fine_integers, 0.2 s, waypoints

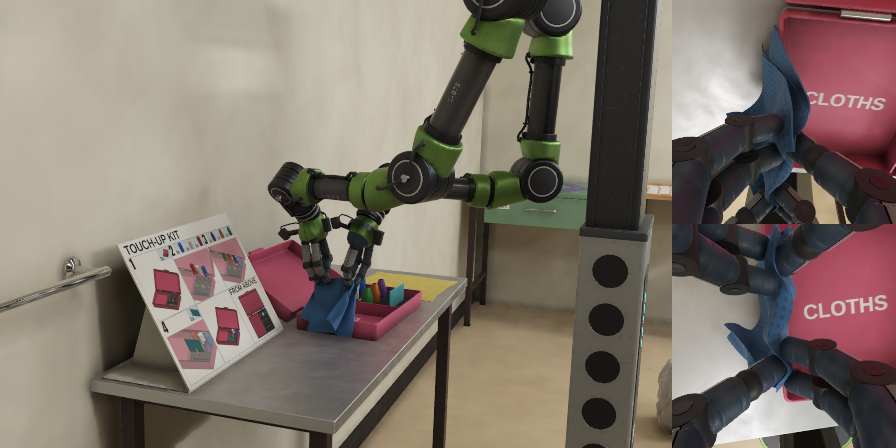R 439 24 981, 24 -1 -97, -4 -100 0, 0, tips 0 -7 143, 12 6 146, -12 6 144. L 508 21 979, -25 2 -97, -1 -100 -2, 0, tips 0 7 145, 12 -8 145, -12 -6 148. Base. Camera -233 1673 1418, 39 -90 -17, -92 -40 2
43948,2388,98072,31137,-596,3780,0,0,-746,14299,1151,574,14643,-1151,624,14426,50790,2110,97948,-30963,76,3939,0,0,676,14511,1152,-846,14517,-1151,-619,14754,0,0,0

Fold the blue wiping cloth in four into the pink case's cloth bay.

44113,-2995,96072,31530,-486,3799,0,0,1351,13071,1151,-1461,13567,-1151,-808,13744,50954,-3272,95948,-31507,-67,3814,0,0,-1911,12975,1151,956,13652,-1152,1725,13499,-19,42,3
